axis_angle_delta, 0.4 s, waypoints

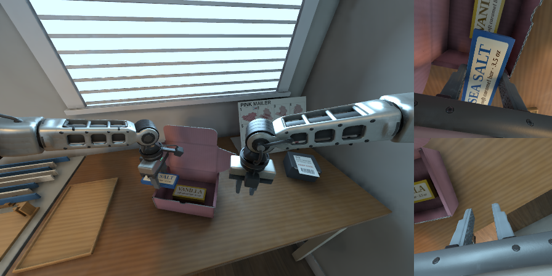R 385 -97 160, 1 0 -100, -10 -99 0, 30. L 442 198 117, 0 0 -100, -99 11 0, 51. Base. Camera 127 5 546, 80 5 -60, 6 -100 0

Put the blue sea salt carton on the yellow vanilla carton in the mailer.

right position: 0.0 0.0 0.0
left position: 0.1 -9.0 -1.0; rotation: 0.11 0.28 0.95 0.5; gripper: 4.9
base: 0.0 0.0 0.0
